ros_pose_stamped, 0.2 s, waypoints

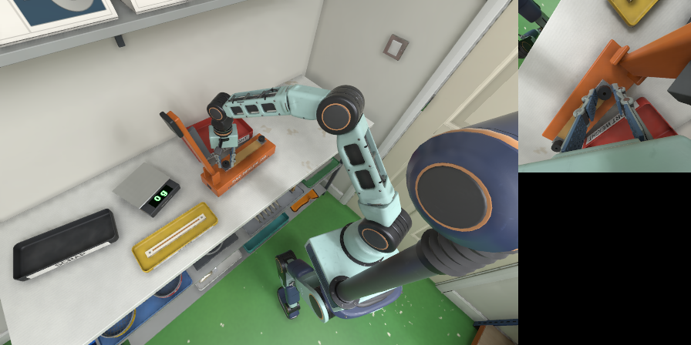R 486 350 111, 1 0 -100, 16 99 0, 35. Base. Camera -80 452 873, 52 -23 -82, -32 -95 6
pose: {position: {x: 0.4857, y: 0.3504, z: 0.1106}, orientation: {x: 0.082, y: 0.997, z: 0.002, w: 0.005}}
gripper: {position: 0.0350}
base: {forward: 0.0000, left: 0.0000, turn_left: 0.000}

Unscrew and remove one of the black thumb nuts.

pose: {position: {x: 0.4857, y: 0.3503, z: 0.1105}, orientation: {x: -0.054, y: 0.999, z: 0.003, w: 0.004}}
gripper: {position: 0.0256}
base: {forward: -0.0001, left: 0.0000, turn_left: 0.000}
